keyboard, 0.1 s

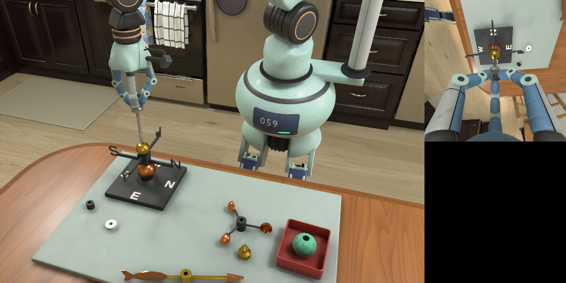R -184 442 774, -1 100 -1, -80 -1 -60, 15, tips 0 -15 146, 13 7 146, -14 8 146. Base. Camera 720, 0 59 81, 100 1 0

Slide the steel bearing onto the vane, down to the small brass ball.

> a1 f8 thumb 0 1 1 index 0 1 1
